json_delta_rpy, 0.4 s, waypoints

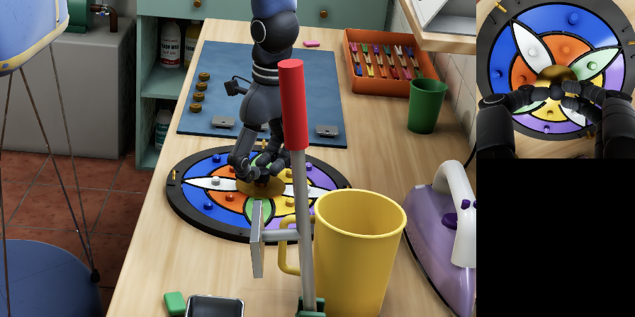R 728 -396 878, 0 0 -100, 48 88 0, 18, tips 0 -21 157, 15 19 159, -15 20 159. Base. Camera 870 -1579 1522, -14 88 -46, 98 19 7

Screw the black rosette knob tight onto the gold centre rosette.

{"arm": {"position": {"x": 1.5, "y": 1.1, "z": -1.1}, "rotation": {"roll": -0.3, "pitch": 0.0, "yaw": -45.4}, "grip": 0.02, "thumb": {"thumb_x": 0.0, "thumb_y": 10.6, "thumb_z": -5.0}, "index": {"index_x": 0.0, "index_y": -6.5, "index_z": -3.0}, "middle": {"middle_x": 0.0, "middle_y": -8.5, "middle_z": -3.9}}, "base": {"forward": 0.1, "left": 0.0, "turn_left": 0.0}}
